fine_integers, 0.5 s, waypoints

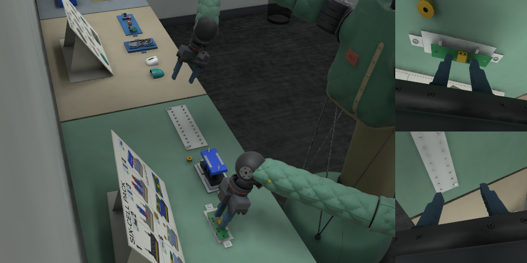R 706 -332 960, 41 -6 -91, 90 -12 42, 64. L 849 225 821, 37 -5 -93, 13 99 0, 32. Base. Camera 1331 958 1886, -36 -68 -64, -89 46 2
70620,-33225,96010,20985,18384,4009,6424,84851,22536,82096,1841,27516,-352,3176,0,0,0

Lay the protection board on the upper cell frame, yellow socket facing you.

70583,-33224,96034,20980,18381,4015,6424,84892,22562,81254,1827,27504,-356,3176,2,-3,-4
